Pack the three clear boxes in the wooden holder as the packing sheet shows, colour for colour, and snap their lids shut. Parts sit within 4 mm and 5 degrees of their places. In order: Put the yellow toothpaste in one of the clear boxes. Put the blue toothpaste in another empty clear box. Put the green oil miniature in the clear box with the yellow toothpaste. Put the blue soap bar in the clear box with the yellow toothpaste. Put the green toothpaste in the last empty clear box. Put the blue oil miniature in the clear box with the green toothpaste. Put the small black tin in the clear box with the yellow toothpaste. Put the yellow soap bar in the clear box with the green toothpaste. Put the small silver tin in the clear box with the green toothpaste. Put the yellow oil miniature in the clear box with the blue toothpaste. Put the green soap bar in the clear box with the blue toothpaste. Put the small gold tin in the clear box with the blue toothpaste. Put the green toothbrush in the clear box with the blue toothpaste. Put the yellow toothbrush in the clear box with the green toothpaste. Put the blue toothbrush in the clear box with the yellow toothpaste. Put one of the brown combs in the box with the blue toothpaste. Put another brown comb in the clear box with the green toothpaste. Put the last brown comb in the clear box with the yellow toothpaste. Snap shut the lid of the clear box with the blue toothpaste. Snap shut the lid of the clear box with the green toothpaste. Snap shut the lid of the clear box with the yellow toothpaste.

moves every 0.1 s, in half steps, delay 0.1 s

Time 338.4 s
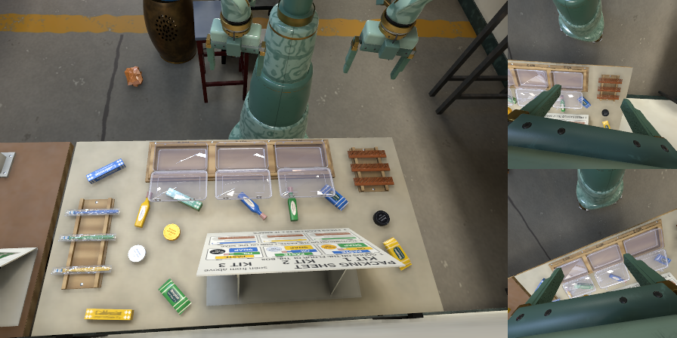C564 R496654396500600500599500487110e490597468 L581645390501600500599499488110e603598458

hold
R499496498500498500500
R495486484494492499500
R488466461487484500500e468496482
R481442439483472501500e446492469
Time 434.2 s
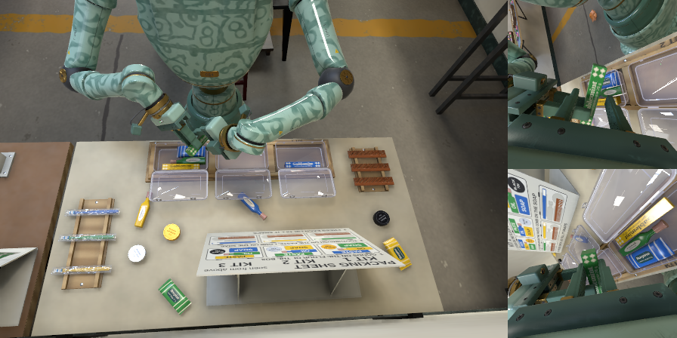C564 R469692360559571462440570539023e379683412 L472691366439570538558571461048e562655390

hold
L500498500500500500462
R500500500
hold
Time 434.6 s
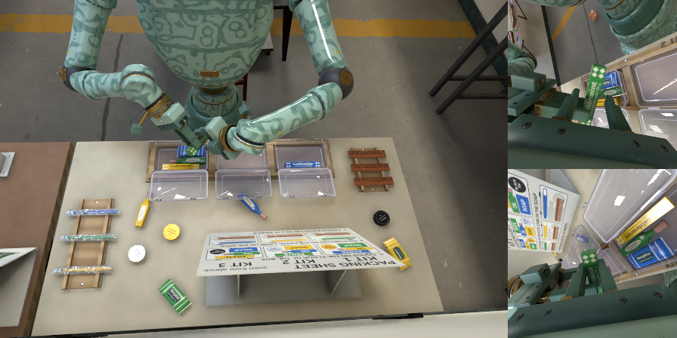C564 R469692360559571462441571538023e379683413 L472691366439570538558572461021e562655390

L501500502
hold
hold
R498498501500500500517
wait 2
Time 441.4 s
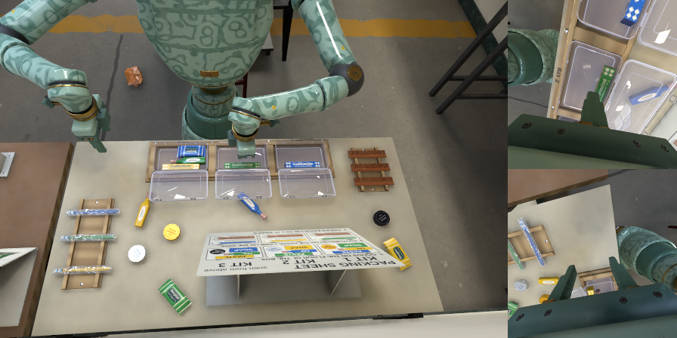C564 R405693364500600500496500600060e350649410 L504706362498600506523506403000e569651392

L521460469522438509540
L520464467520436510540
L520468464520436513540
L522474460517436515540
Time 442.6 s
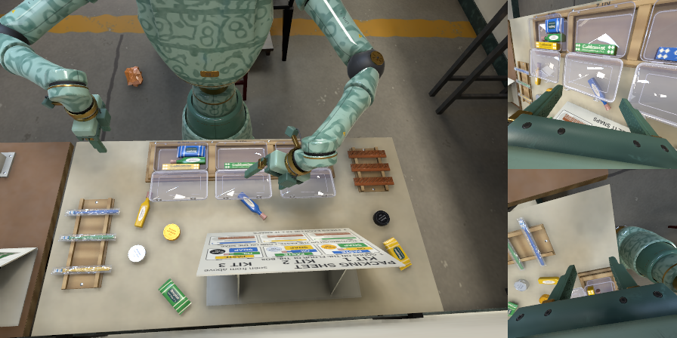C564 R405693364500600500496500600060e350649410 L518697336449586501586551498104e581647398

L507500490499486506500
hold
L500500500
hold
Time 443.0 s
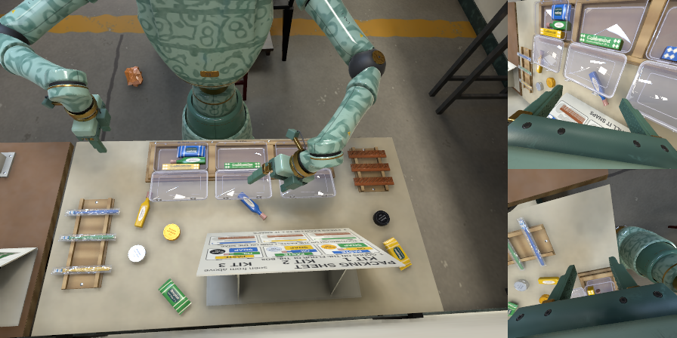C564 R405693364500600500496500600060e350649410 L519697334447585498585553504104e582648399

hold
hold
L491518502500498500500
L481538502
L477546503
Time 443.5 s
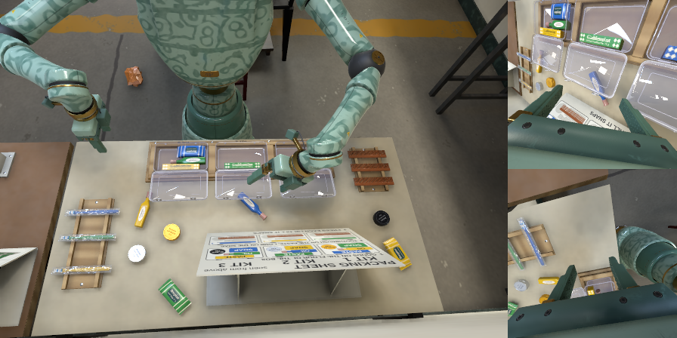C564 R405693364500600500496500600060e350649410 L517700334447585498585553504104e580650399

L480540500499500498500
L477534500
L474524499
L481498502
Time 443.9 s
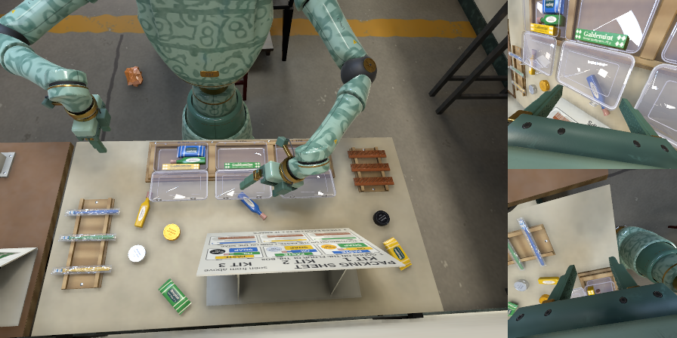C564 R405693364500600500496500600060e350649410 L512709334448585498585552504104e576654398

L493470508
L499448516
L499438526
L498438540
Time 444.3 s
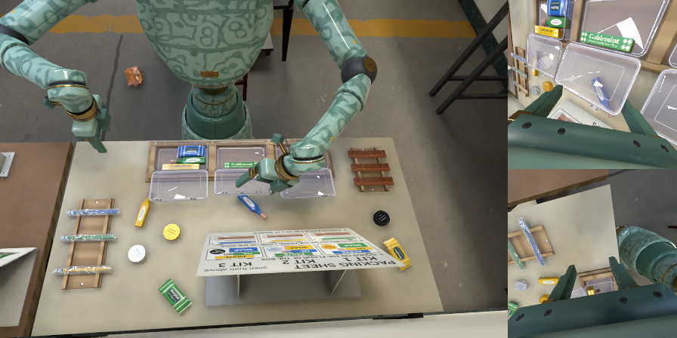C564 R405693364500600500496500600060e350649410 L511702336448585497585552504104e580650398

L497442552
L496456564
L497468568
L497482562
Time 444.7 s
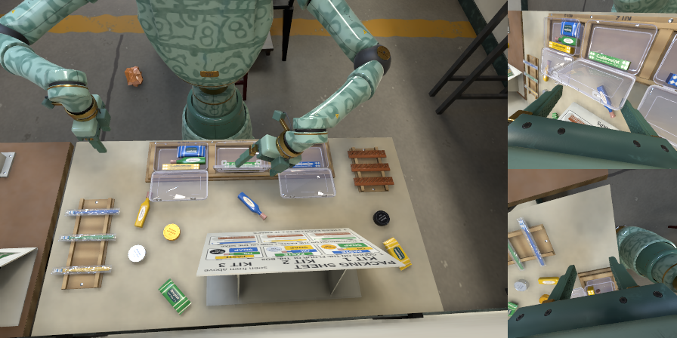C564 R405693364500600500496500600060e350649410 L510691348448585496585552504104e588645404

L498492550
L498498534
L497500520
L500500510
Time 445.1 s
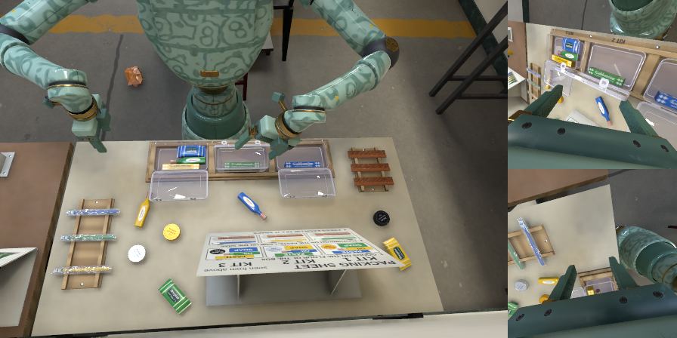C564 R405693364500600500496500600060e350649410 L510689357448585497585552504104e591645407

hold
hold
hold
L510478470
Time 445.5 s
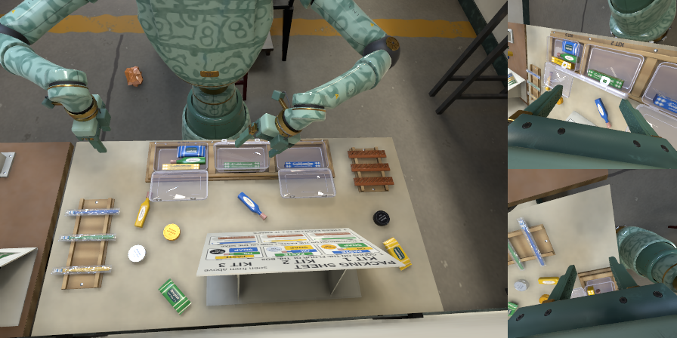C564 R405693364500600500496500600060e350649410 L510689358448585497585552504104e592645408

L516458442500506500500
L509464446501528494500
L496482465499552488500
L489492476496566485500
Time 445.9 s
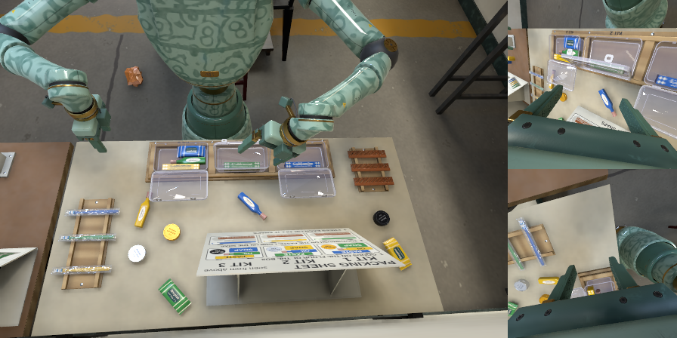C564 R405693364500600500496500600060e350649410 L511683347451587507586549487104e584641398

L490496477495568484460
L492500476493568485460
L493508475492566486460
L495516476489566486476
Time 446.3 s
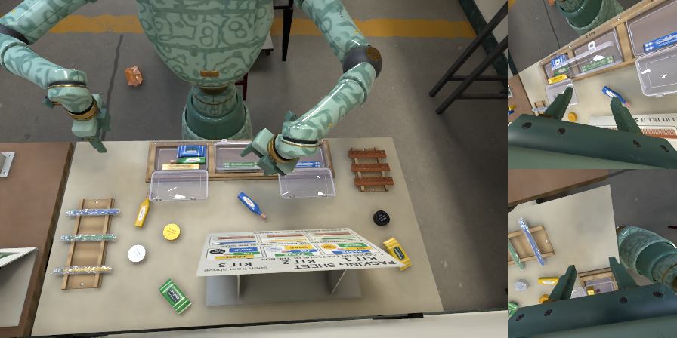C564 R405693364500600500496500600060e350649410 L510683342469592524573539444060e569637387

L497526480487568487500
L498530484487568490500
L500534487486566491500
L500534487482566493500e464530495
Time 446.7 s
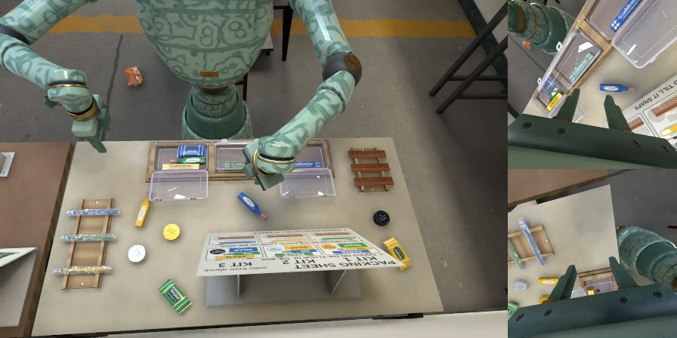C564 R405693364500600500496500600060e350649410 L509689339486595527543530415046e560638383

L500534487484568495500
L500534487483566498500
L499536486482566499500
L499536486483566501500
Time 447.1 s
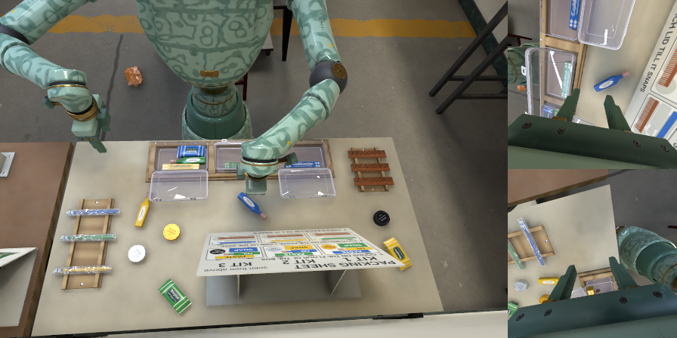C564 R405694364500600500496500600060e350649411 L509697335501599517491517402046e552646383

L497534487484568502500
L496534488484568505500
L494534489485564507500
L497528492488554507500
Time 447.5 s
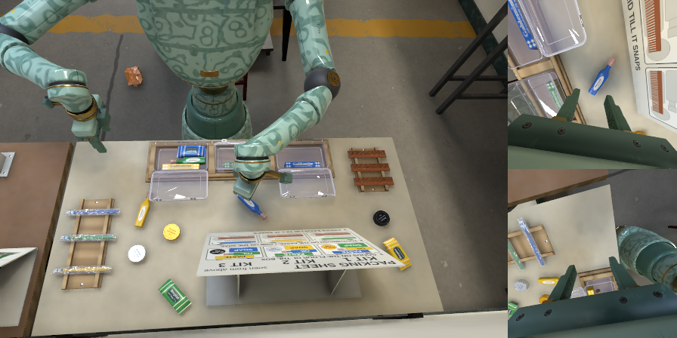C564 R405693364500600500496500600060e350649411 L508704332503600505445506417046e551654386

L498520494492540506500
L499512496495524504500
L499506498497514502500
hold
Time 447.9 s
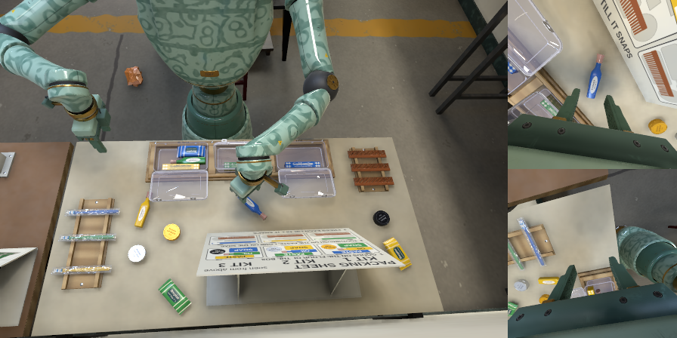C564 R405693364500600500496500600060e350649411 L508708331501600500428501430046e552657388

L500500500
L500500500500500500500
hold
hold
L502524499500496500500
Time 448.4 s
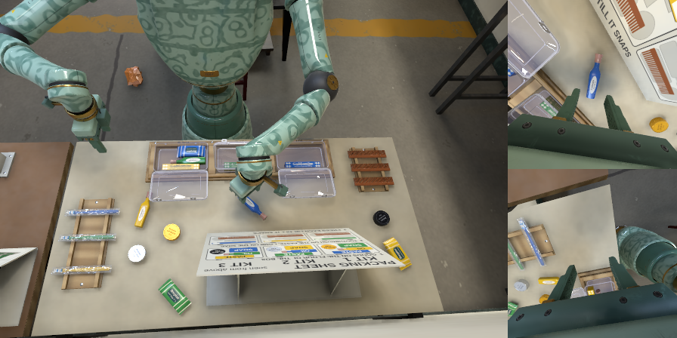C564 R405693364500600500496500600060e350649411 L508708331500600500428500431046e552657388

L504552495500492500500
L504564495
L500560497
L500544500
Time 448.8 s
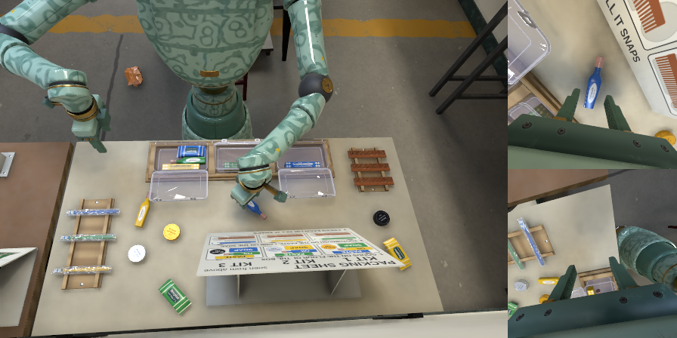C564 R405693364500600500496500600060e350649410 L508720330500600501430501428046e549661389

L501528502
hold
hold
hold
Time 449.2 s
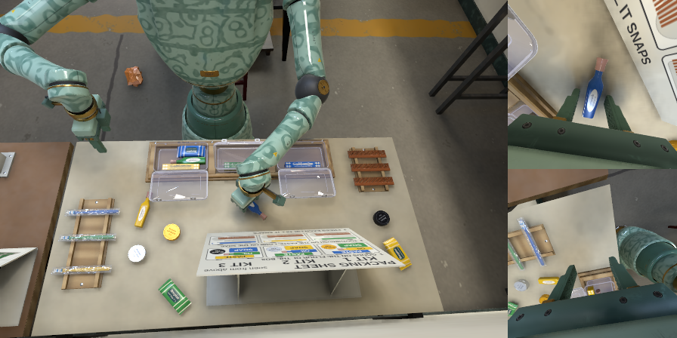C564 R405693364500600500496500600060e350649410 L508724330500600500430500428046e548663390

L500500500500500500468
hold
L498500501
hold
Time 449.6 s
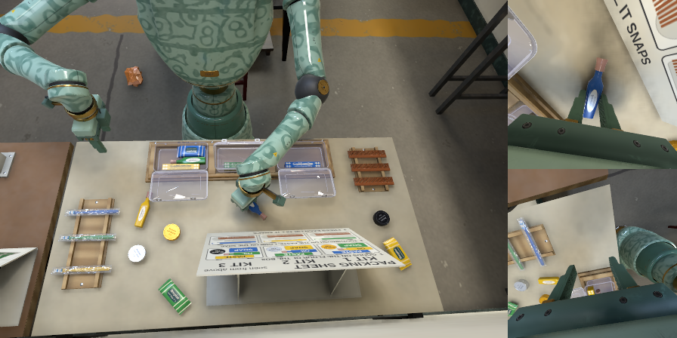C564 R405693364500600500496500600060e350649411 L508724330500600500430500428024e548663390

hold
hold
L500476500
L501450502
L505422514
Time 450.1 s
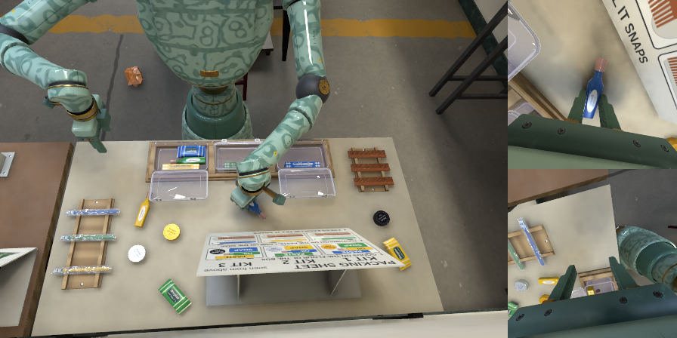C564 R405694364500600500496500600060e350649410 L508719330500600500430500428024e549661389

L506404528
L506398538
L504398545
L497404552
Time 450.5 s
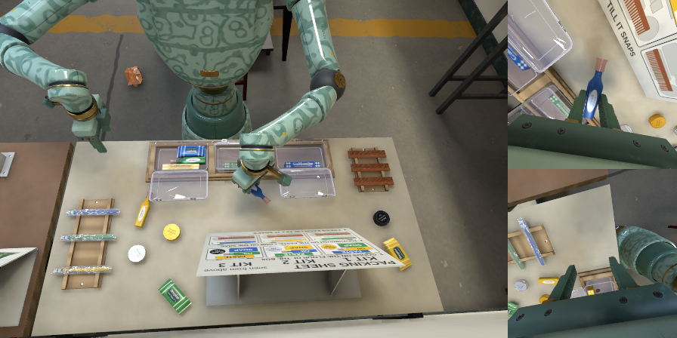C564 R405693364500600500496500600060e350649411 L509698337500600499430499428024e559654388

L495408559
L500412566
L508422572
L514452585
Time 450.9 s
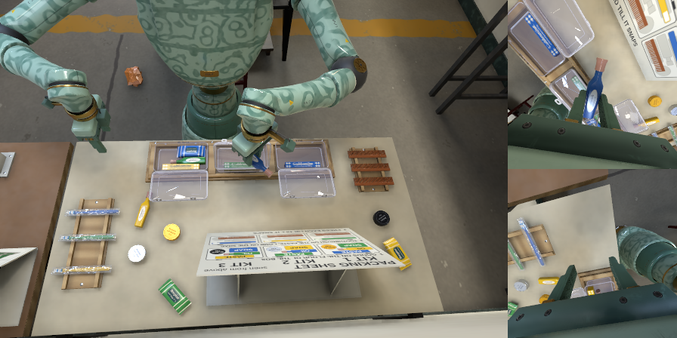C564 R405694364500600500496500600060e350649411 L509680351500600499430499428024e569641388

L515484595
L498502602e533498520
L479510604
L467522601
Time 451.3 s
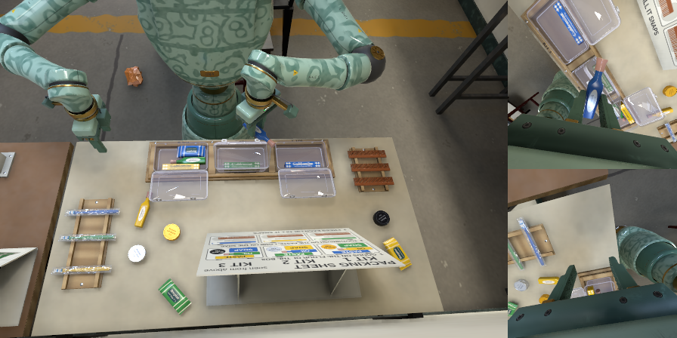C564 R405693364500600500496500600060e350649411 L509679371500600499430500428024e576639392

L464538588
L467566556
L471582515e473574511
L485556461e477558510
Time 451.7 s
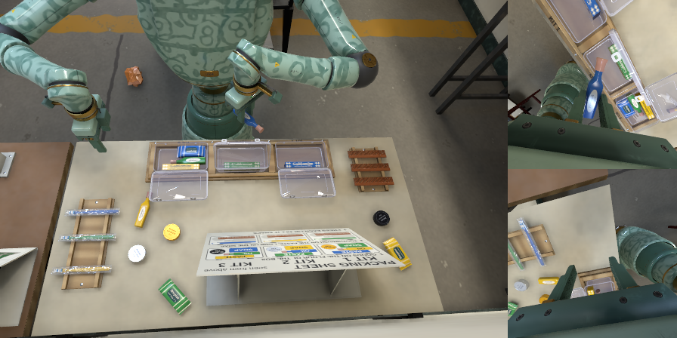C564 R405693364500600500496500600060e350649410 L502691383500600501430501428024e572648392

L497520417
L504502396
L505498395
L505500408
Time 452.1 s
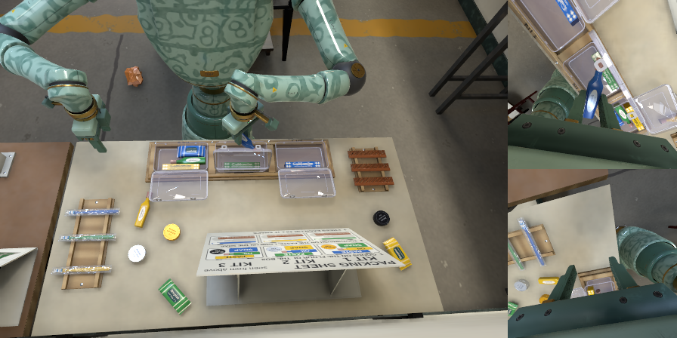C564 R405693364500600500496500600060e350649410 L502694364500600501430501428024e567651391

L505502428e476510491
L502502460
L502500486
hold
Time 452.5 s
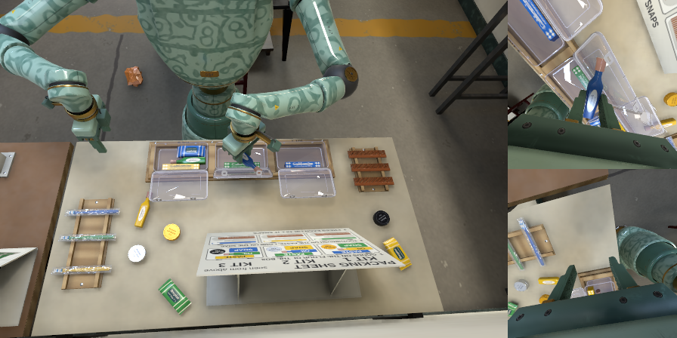C564 R405693364500600500496500600060e350649410 L502695354500600501430501428024e564652389

hold
hold
L498492544
L496486581500504500500
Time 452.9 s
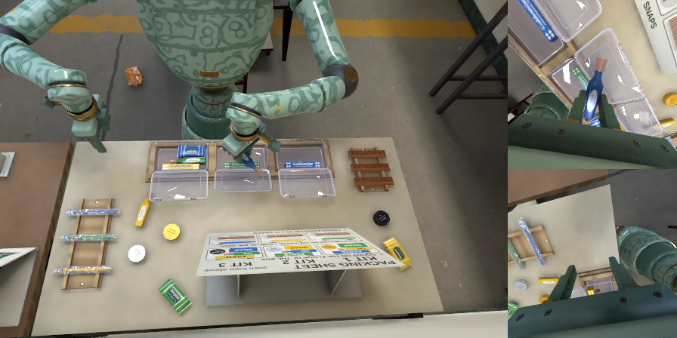C564 R405694364500600500496500600060e350649410 L502694357500600500430500428024e565652390

L501494564500530500500
L506506528503558500500
L508514507503570500500e499532516
L508516504500572500500e498536517
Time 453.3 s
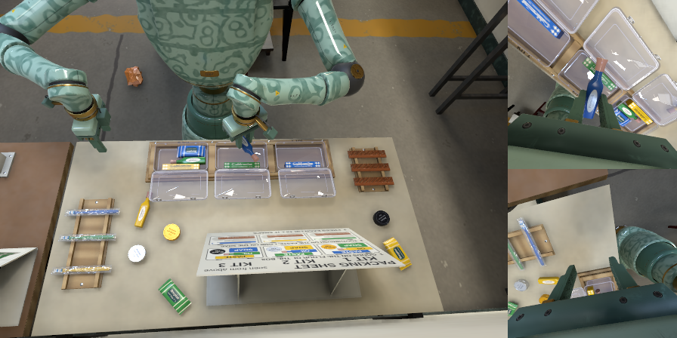C564 R405694364500600500496500600060e350649410 L503695365500600501410500457024e568654393

L509514506497572500500e499534518
L509514506497572500500e499530518
L509514506500572500500e497528520
L510514503500572500500e496530518
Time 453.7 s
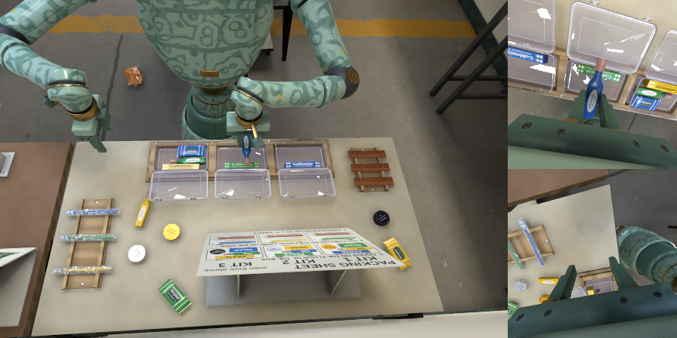C564 R405693364500600500496500600060e350649410 L505698367500600500400500509024e568661397

L510514503500570500500e496530518
L509516506500570500500e501520514
L509514506500572500500e505510514
L509514506500572500500
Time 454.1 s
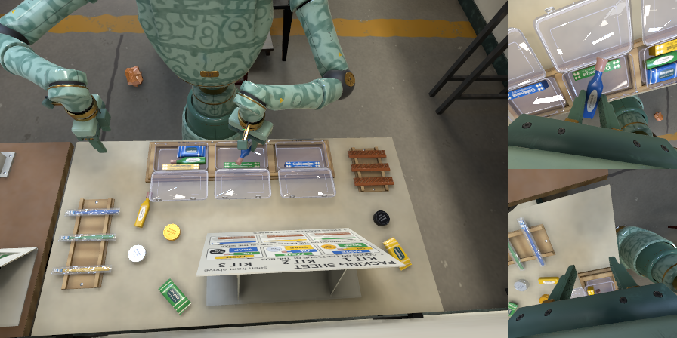C564 R405693364500600500496500600060e350649410 L507702367500600501419500558024e568666400

L510514503500572500500e504514515
L508516504500572500500e506512511
L510514503498572501500
L509512506498570501500
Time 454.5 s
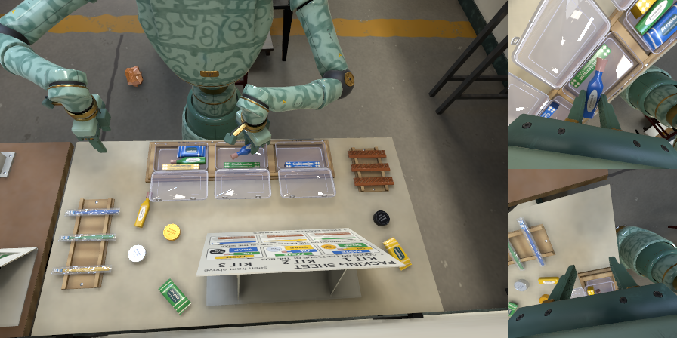C564 R405694364500600500496500600060e350649410 L509704368500600501453500589024e569668402

L508510504500558500500
L505508504499542498500
L502506503499526498500
L501502502500516500500
